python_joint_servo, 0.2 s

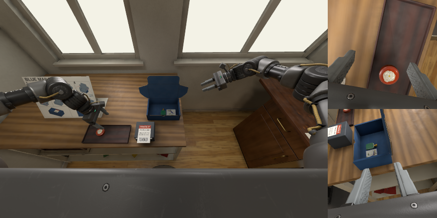R joints 85 41 -108 63 -34 54 44, 630 -255 1019, 1 82 -57, 100 -1 0, 41. L joints 76 61 -97 105 -65 -2 42, 444 374 915, 0 -21 -98, -100 0 0, 91. Torso joints 836. Base. Head 0 56. Camera 121 0 1519, 56 0 -83, 0 -100 0
right.servo_j([1.475, 0.719, -1.888, 1.099, -0.593, 0.938, 0.761])
right.gripper.move(0.041)
left.servo_j([1.323, 1.066, -1.690, 1.837, -1.130, -0.041, 0.727])
left.gripper.move(0.091)
torso.move(0.836)
base.move(0.000, 0.000, 0.000)
head.move(0.001, 0.976)

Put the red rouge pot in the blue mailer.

right.servo_j([1.474, 0.718, -1.889, 1.098, -0.592, 0.937, 0.761])
left.servo_j([1.308, 1.206, -1.701, 1.777, -1.112, 0.018, 0.537])
